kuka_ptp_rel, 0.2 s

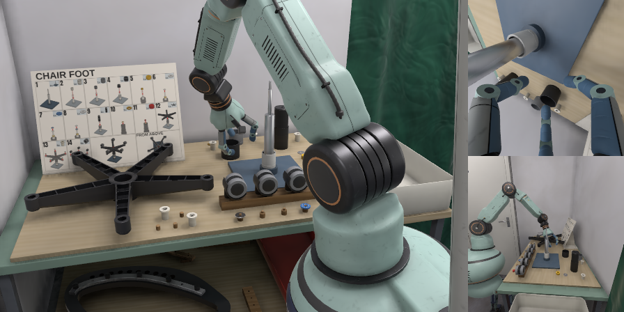R joints 75 32 104 -35 32 -27, 9 -566 115, -38 -35 -86, 90 -35 -25, 64, tips 0 -40 147, 35 20 146, -34 20 147. Torso joints 216. Base. Camera 294 576 581, -21 -89 -40, -97 24 -2

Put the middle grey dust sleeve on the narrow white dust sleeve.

PTP_REL {A1 1.41, A2 5.39, A3 -10.52, A4 4.42, A5 3.79, A6 -6.48}
GRIP(64.2)
